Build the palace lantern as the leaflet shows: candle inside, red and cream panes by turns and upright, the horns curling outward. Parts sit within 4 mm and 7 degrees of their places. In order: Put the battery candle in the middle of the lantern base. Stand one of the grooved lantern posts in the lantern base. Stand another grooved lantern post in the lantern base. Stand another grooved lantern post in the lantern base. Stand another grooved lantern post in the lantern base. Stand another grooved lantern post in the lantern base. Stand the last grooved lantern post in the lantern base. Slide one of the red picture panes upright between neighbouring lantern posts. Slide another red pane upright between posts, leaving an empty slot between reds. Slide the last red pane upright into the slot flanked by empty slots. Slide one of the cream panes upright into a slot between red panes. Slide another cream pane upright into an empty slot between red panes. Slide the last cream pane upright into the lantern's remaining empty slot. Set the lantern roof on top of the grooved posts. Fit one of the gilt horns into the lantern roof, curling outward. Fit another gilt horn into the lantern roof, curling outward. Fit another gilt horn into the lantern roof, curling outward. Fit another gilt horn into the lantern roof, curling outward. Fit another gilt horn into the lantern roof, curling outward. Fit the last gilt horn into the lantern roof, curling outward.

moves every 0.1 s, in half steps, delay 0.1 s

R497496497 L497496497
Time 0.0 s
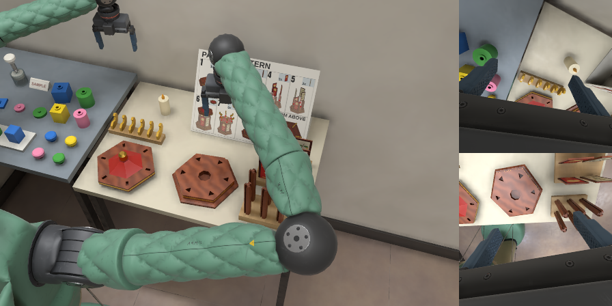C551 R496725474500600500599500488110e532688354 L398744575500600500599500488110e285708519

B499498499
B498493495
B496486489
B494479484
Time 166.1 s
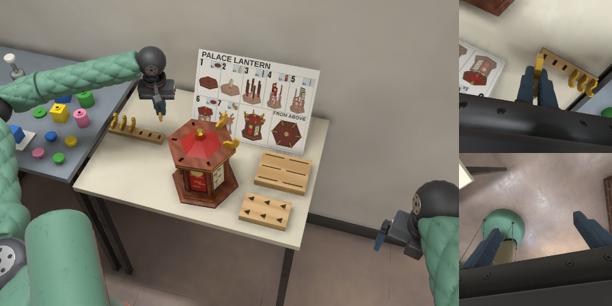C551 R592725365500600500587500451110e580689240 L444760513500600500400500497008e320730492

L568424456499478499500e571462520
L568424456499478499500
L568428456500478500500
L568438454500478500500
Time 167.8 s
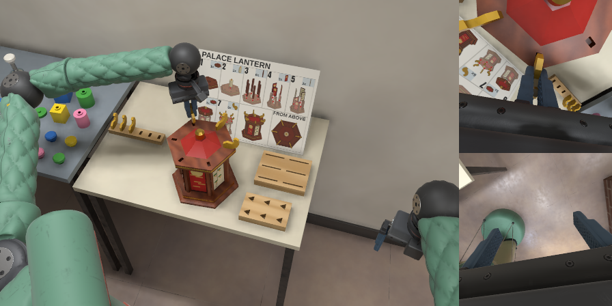C551 R592725365500600500587500451110e579689240 L466751500500600499405500469008e342722497

hold
hold
L497500500503500500500
L497502500
L497504497503500500500
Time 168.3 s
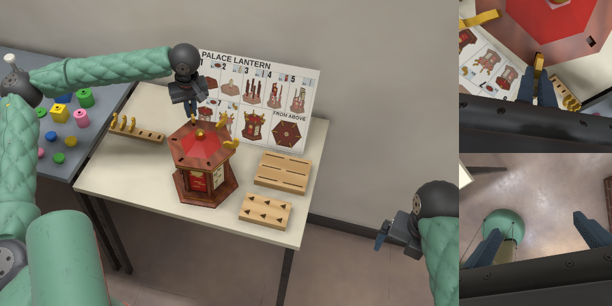C551 R592725365500600500587500451110e580689240 L466751500500600500405500469008e342722497

L497506497501500501500
L499506499
L499506499
L496506499
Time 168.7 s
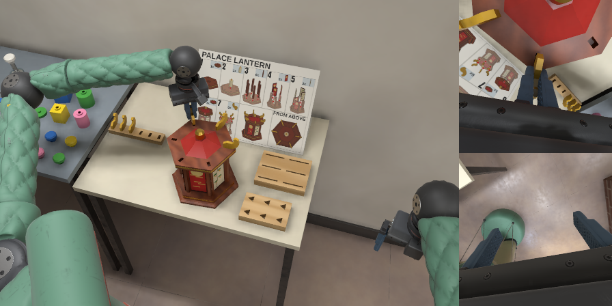C551 R592725365500600500587500451110e579689240 L466753500499600501405500469008e342722497

L496508499
L497508500
L499508499
L499506499
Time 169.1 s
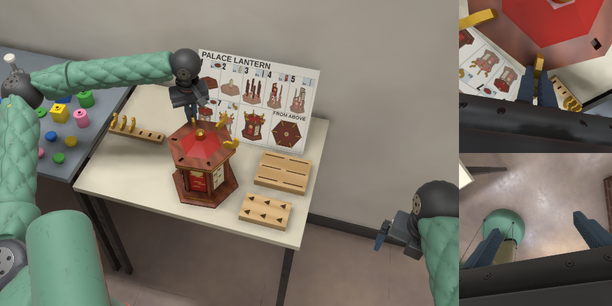C551 R592725365500600500587500451110e579689240 L466755500499600501405500469008e342723497

L497506500
hold
L496500499
hold
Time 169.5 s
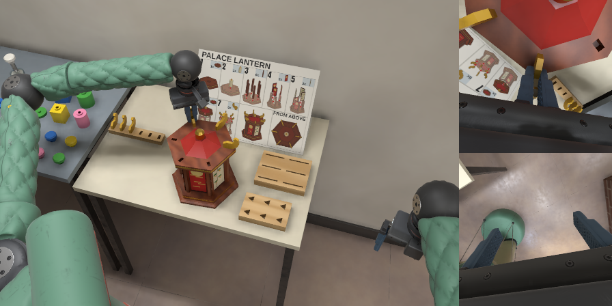C551 R592725365500600500587500451110e579689240 L466756500500600501405500469008e342724497

hold
L497500500500500500514
hold
hold
hold
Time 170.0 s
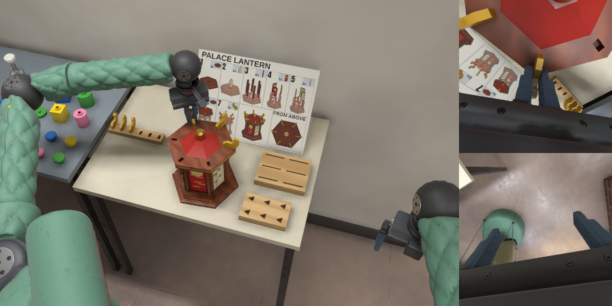C551 R592725365500600500587500451110e580689240 L466756500499600501405500468022e342724497

L499494499
L499484499
L497470497
L496444499501502499500e513474498
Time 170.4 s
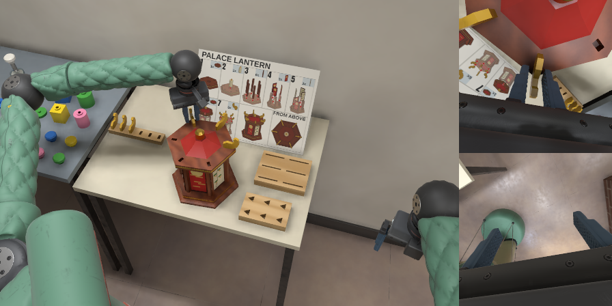C551 R592725365500600500587500451110e580689240 L466754500499600501405500468022e342723497

L493424502500506500500e511466497
L468434514500514500500e487476493
L440462532500522500500
L421500544500522500500
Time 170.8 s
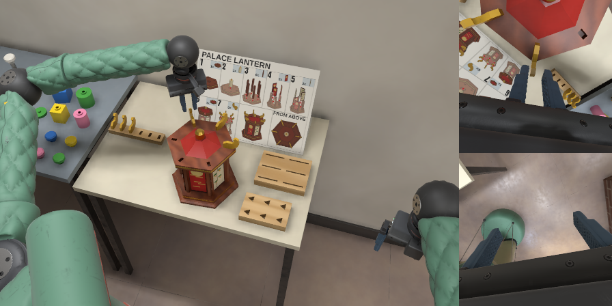C551 R592725365500600500587500451110e580689240 L462742502500600501403500475022e338718495

L415532547500520500500
L418548544500518500500
L417548546500518500500e434534483
L418546544500518500500e434530480
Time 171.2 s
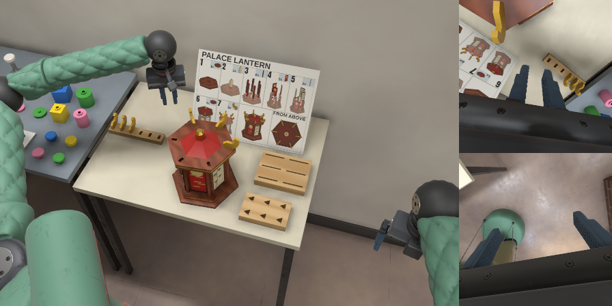C551 R592724365500600500587500451110e580689240 L445749512500600501400500490022e322725492

L417546546500518500500e434528477
L417548546500520500500
L417550546500518500500
L417548546500518500500
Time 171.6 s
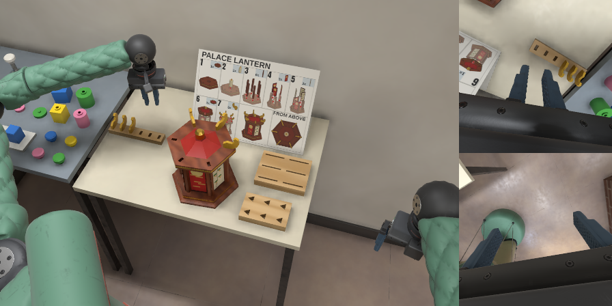C551 R592724365500600500587500451110e580689240 L425761523500600501400500506022e307732486

L419548543500518500500
L425558540500520500500
L436568533500520500500e462524479
L453578527500518500500e475520485
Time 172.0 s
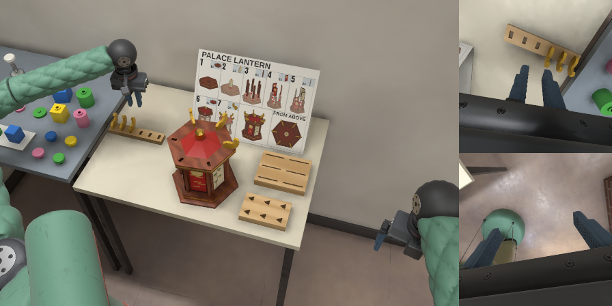C551 R592724365500600500587500451110e580689240 L412772531500600500402500518022e296737480

L472578515500516500500
L486560506500512500500
L494534500500508500500
L499514499
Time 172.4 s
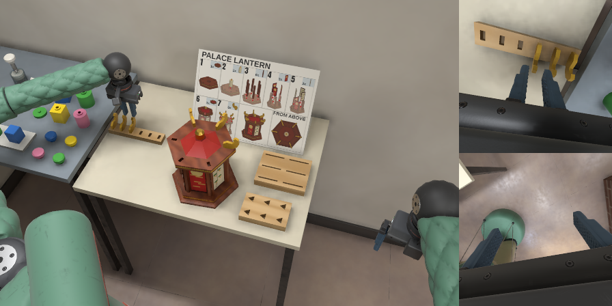C551 R592724365500600500587500451110e580689240 L406786534500600500404500529022e293741478

hold
hold
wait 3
L501496499
hold
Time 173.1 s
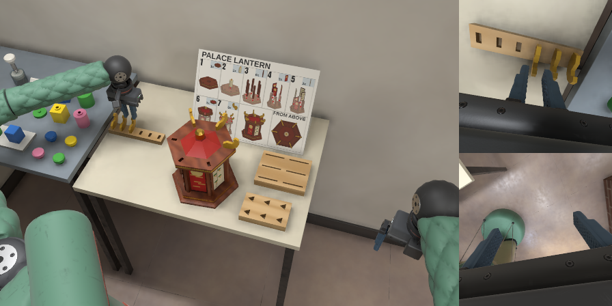C551 R592724365500600500587500451110e580689240 L406788534500600500404500529022e293741478

hold
hold
L497510497
L496526499
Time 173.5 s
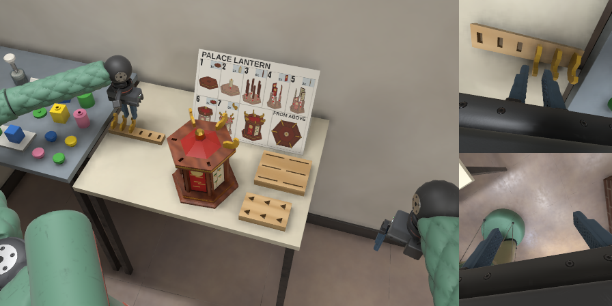C551 R592724365500600500587500451110e580689240 L407788534500600500404500529022e293742478

L496546499
L497556500
L499548499
L499532499
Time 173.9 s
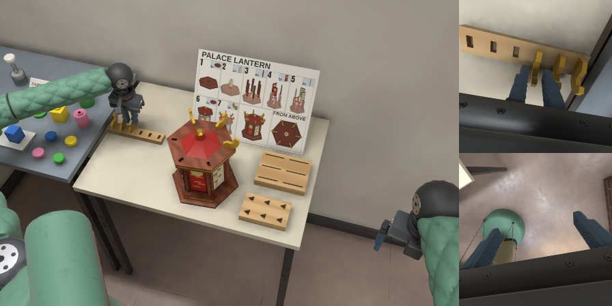C551 R592724365500600500587500451110e580689240 L406798534500600500404500529022e293745478

L497514497
hold
L499498499
L500498500500500500478
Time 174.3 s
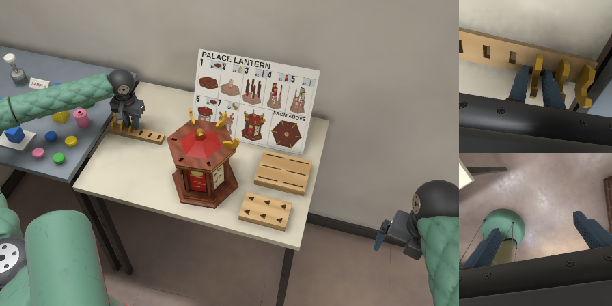C551 R592724365500600500587500451110e580689240 L406801534500600500404500529022e293746478

hold
hold
hold
hold
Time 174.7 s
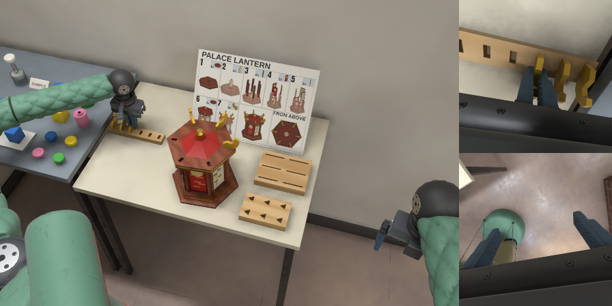C551 R592724365500600500587500451110e580689240 L406801534500600500404500529008e293746478

hold
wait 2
L499484499e504490504
L500466497500496500500
L501448493501476499500
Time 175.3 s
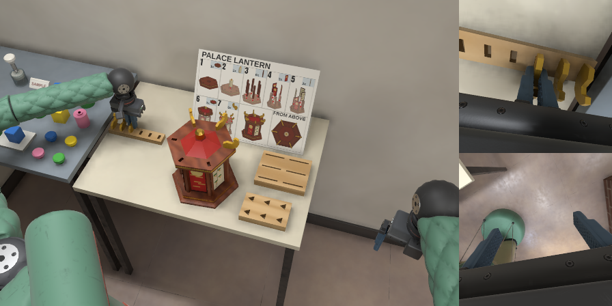C551 R592724365500600500587500451110e579690240 L406797534500600500404500526008e293744478

L504440481500454500500
L510430463500438500500
L518428443500432500500
L524428424500432500500e507474504
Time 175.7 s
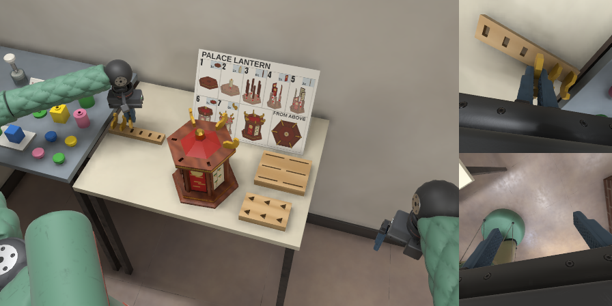C551 R592724365500600500587500451110e579690240 L409784527501600501401501487008e292741478

L528434414499438501500e512478508
L532438407499438501500e517478511
L533444403497438500500
L538444404499434499500
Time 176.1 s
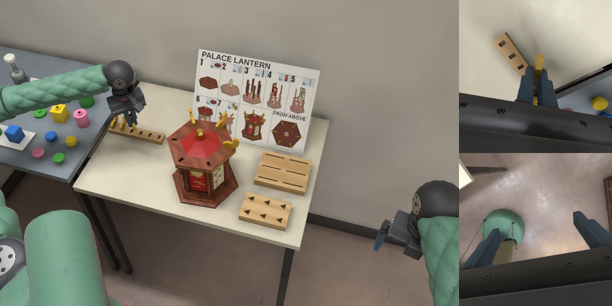C551 R592725365500600500587500451110e580690241 L416770505500600501421500439008e294736479

L542444408500430500500
L549444409500426500500
L555444412497426500500e556466530
L561444417497428500500e568460533
